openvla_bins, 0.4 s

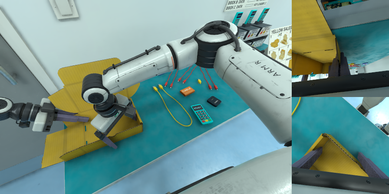R -89 142 499, 14 63 77, -53 70 -48, 127. L -274 97 543, 74 23 63, -37 -65 67, 3. Base. Head -20 46. Camera 486, 0 -70 -72

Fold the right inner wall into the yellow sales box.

109 123 106 116 90 136 175 128 128 128 128 128 128 0 128 128 128 128 128
